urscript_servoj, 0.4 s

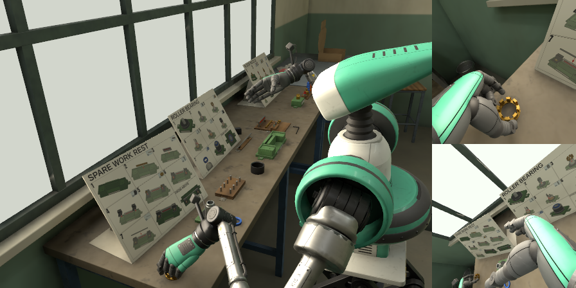R joints 16 55 40 109 -77 89 -111, 418 -361 376, 15 96 -25, 92 -23 -32, 96, tips 15 -12 123, 21 106 124, 4 106 125, -13 107 122, -28 104 102. L joints 24 52 -40 129 7 -96 115, 463 239 30, 36 -16 -92, -50 -86 -4, 35, tips 15 -12 124, 15 -82 126, 6 -43 73, -10 -40 65, -21 -39 59. Torso joints 275. Base. Camera -14 896 782, 40 -81 -42, -90 -43 -3
servoj([0.2737, 0.9622, 0.7032, 1.9010, -1.3414, 1.5456, -1.9401]) # right
rq_move(0) # right
set_thumb([0.015, -0.012, 0.123]) # right
set_index([0.021, 0.106, 0.124]) # right
set_middle([0.004, 0.106, 0.125]) # right
set_ring([-0.013, 0.107, 0.122]) # right
set_little([-0.028, 0.104, 0.102]) # right
servoj([0.4231, 0.9129, -0.7039, 2.2448, 0.1272, -1.6714, 2.0099]) # left
rq_move(161) # left
set_thumb([0.015, -0.012, 0.124]) # left
set_index([0.015, -0.082, 0.126]) # left
set_middle([0.006, -0.043, 0.073]) # left
set_ring([-0.010, -0.040, 0.065]) # left
set_little([-0.021, -0.039, 0.059]) # left
set_torso([0.275])
set_base([0.000, 0.000, 0.0000])

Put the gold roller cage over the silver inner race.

servoj([0.2731, 0.9611, 0.7030, 1.9004, -1.3416, 1.5454, -1.9414]) # right
servoj([0.4190, 0.8984, -0.7305, 2.2171, 0.0980, -1.6686, 2.0413]) # left
rq_move(177) # left
set_thumb([0.015, -0.016, 0.125]) # left
set_index([0.015, -0.076, 0.126]) # left
set_middle([0.006, -0.043, 0.074]) # left
set_ring([-0.010, -0.040, 0.066]) # left
set_little([-0.021, -0.039, 0.060]) # left
set_base([0.000, 0.000, 0.0001])
